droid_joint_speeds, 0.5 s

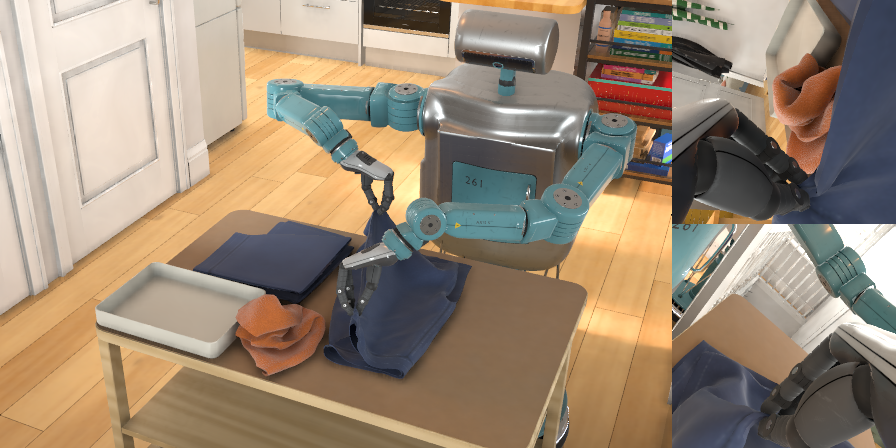R joints 93 83 -73 134 124 -56 -41, 356 -194 959, 2 20 -98, 8 98 20, 0, tips 14 33 124, 21 47 124, 4 46 125. L joints 91 -3 -74 57 63 -48 -22, 667 -124 901, 43 0 -90, -26 96 -12, 0, tips 15 -37 126, 23 -51 126, 5 -50 127. Torso joints 203. Base. Camera 1942 439 1829, -80 -38 -47, -43 91 0

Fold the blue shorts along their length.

[-0.19, 0.16, -0.14, -0.06, 0.08, 0.12, -0.44, 1.00, 0.000, 0.000, 0.000, 0.000, 0.000, 0.000, 0.000, 0.000, 0.000, 0.03, -0.04, -0.22, -0.06, 0.04, 0.17, 0.12, 1.00, 0.000, 0.000, 0.000, 0.000, 0.000, 0.000, 0.000, 0.000, 0.000, 0.000, 0.000, 0.000, 0.000]
